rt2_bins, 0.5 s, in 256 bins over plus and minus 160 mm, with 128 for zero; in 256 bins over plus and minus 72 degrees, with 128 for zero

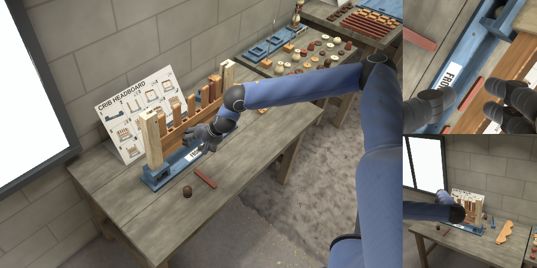R 736 -451 884, 52 -3 -86, 79 41 46, 31, tips 0 -27 176, 15 26 178, -15 27 178. Base. Camera 181 208 1889, 42 -53 -74, -78 -63 1

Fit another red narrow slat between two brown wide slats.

0 128 127 127 128 128 128 203 128 128 128 128 128 128 128 128 128 132 163 128
